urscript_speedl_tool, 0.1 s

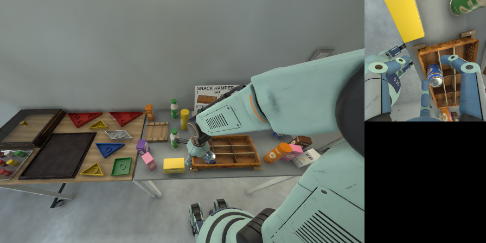R 67 562 236, 2 100 0, 68 -2 73, 71, tips 0 -44 146, 38 22 146, -37 22 146. Base. Camera 1490, 0 78 63, 100 0 0

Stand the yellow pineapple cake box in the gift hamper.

speedl(in_tool([0.117, -0.135, 0.013, 0.02, -0.02, -0.58]), a=5)
rq_move(127)
set_thumb([0.000, 0.000, 0.000])
set_index([0.000, 0.000, 0.000])
set_middle([0.000, 0.000, 0.000])
set_base([0.000, 0.000, 0.00])
